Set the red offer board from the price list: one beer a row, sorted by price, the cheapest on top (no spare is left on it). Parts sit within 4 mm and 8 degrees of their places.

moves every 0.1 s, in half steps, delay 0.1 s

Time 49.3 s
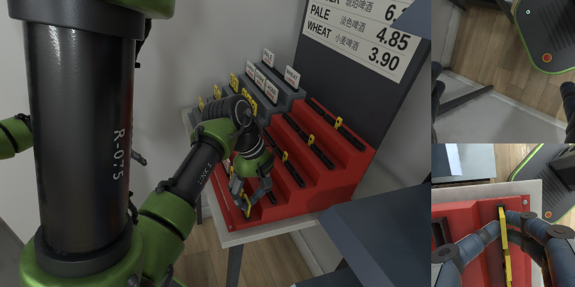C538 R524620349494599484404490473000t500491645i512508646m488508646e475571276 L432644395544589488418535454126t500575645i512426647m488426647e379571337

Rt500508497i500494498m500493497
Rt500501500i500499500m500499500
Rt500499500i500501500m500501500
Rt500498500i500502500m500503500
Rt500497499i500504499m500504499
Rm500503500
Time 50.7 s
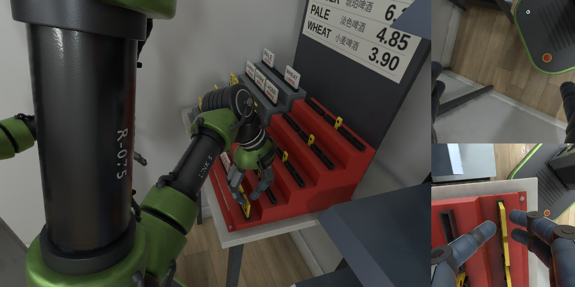C538 R524613351494599485404490473015t500483646i512515646m488516646e476572278 L432644395544589488418535454126t500575645i512426647m488426647e379571337

R511440616506500503500
R513456628506500503500
R514464634509502502500
R515466635509502502500
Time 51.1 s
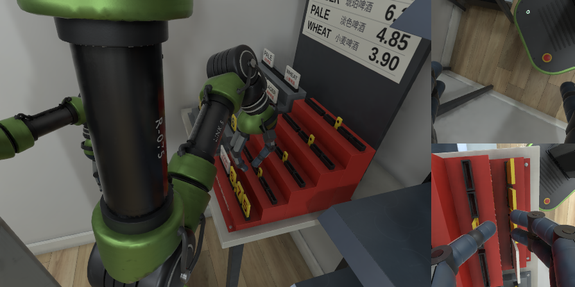C538 R526602368493599488404490473015t500483646i512516646m488516646e485578295 L432644395544589488418535454126t500575645i512426647m488426647e379571337

R514466634510500501500
R514466634510500501500
R514466634510500501500
R514466634509500502500
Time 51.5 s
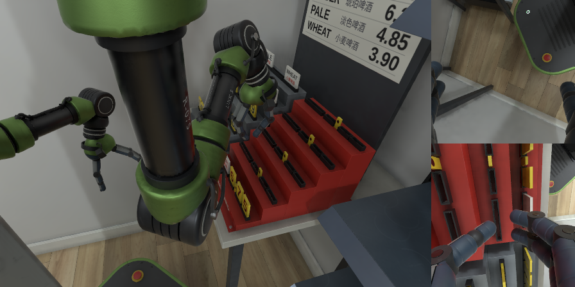C538 R529597391492599493404490473015t500483646i512516646m488516646e493578317 L432644395544589488418535454126t500575645i512426647m488426647e379571337

R514466634509500502500
R514466634510500501500
R515466632510502501500
R515466632510500501500
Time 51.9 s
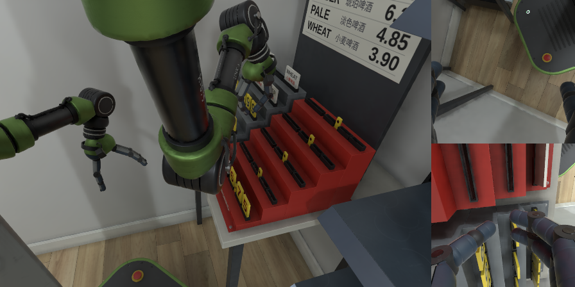C538 R531591414491600497404490473015t500483646i512516646m488516646e498574337 L432644395544589487418535454126t500575645i512426647m488426647e379571337

R515466632510500501500
R514466634510500501500
R514466634510502501500
R514466634510502501500
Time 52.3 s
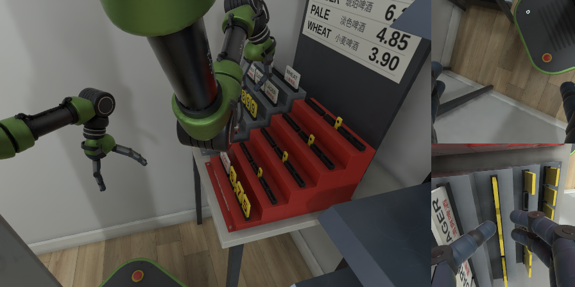C538 R533586437490599501404491472015t500483646i512516646m488516646e502565355 L432644395544589487418535454126t500575645i512426647m488426647e379571337

R514466631510500501500
R514466631510500501500
R513468625510500501500
R511476616510500501500
